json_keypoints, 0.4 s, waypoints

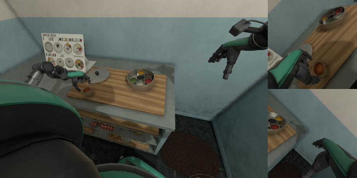R 581 -80 256, 0 0 -100, 91 42 0, 96, tips 15 -12 123, 21 106 124, 4 106 125, -13 107 122, -28 104 102. L 318 550 88, -1 0 -100, -100 1 1, 41, tips 15 -9 125, 15 -86 125, 6 -43 74, -10 -41 66, -22 -39 60. Base. Camera 113 42 506, 57 37 -73, 50 -86 -5
{"right": {"points": [581.1, -80.2, 375.5, 527.9, -104.1, 255.7, 633.3, -55.8, 255.4], "thumb": [15.0, -12.0, 123.1], "index": [21.1, 105.6, 124.2], "middle": [4.0, 106.3, 125.3], "ring": [-12.5, 106.7, 121.6], "little": [-28.1, 104.4, 102.2]}, "left": {"points": [318.4, 550.2, 207.9, 287.3, 550.0, 88.1, 348.2, 549.4, 87.8], "thumb": [15.4, -8.6, 124.7], "index": [14.9, -85.7, 125.3], "middle": [6.2, -43.2, 74.3], "ring": [-10.2, -40.7, 65.6], "little": [-21.7, -38.6, 59.6]}, "base": [0.0, 0.0, 0.000]}

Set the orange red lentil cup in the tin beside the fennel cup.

{"right": {"points": [581.2, -80.2, 375.4, 528.0, -104.1, 255.6, 633.4, -55.8, 255.2]}, "left": {"points": [317.2, 549.5, 173.0, 283.8, 549.3, 53.2, 349.2, 548.8, 52.8], "thumb": [14.5, -5.3, 124.7], "index": [15.0, -88.5, 126.0], "middle": [6.2, -43.2, 74.4], "ring": [-10.3, -40.8, 65.6], "little": [-21.4, -38.6, 59.6]}}
